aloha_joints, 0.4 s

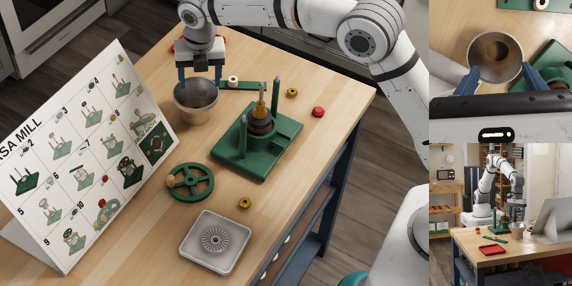R joints 1 37 74 -2 67 -126, 699 -16 126, 4 -4 -100, -80 -59 -1, 72. Torso joints 442. Base. Camera 142 834 1116, 33 -55 -77, -86 -52 0
[0.012, 0.643, 1.298, -0.041, 1.161, -2.204, 0.66, 0.442, 0.000, 0.000, 0.000]

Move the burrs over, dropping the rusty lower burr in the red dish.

[-0.054, 0.229, 1.783, -0.269, 0.864, -2.339, 0.66, 0.442, 0.000, 0.000, 0.000]
